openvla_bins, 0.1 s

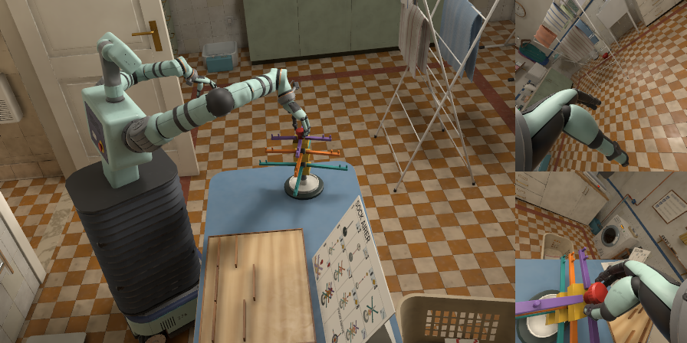R 155 -147 1781, 10 79 61, 56 46 -69, 39, tips 13 14 104, 21 65 106, 5 66 106. L -237 -357 2306, 10 79 61, -85 39 -36, 81, tips 13 10 103, 18 -89 104, 3 -90 105. Base. Camera 1256, -10 -78 -61

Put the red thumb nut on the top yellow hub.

128 128 128 124 98 104 127 128 128 128 128 128 128 128 128 128 128 128 128 128 128 128 255 128 128 128 128 128 128 128 128 128 128 128 128
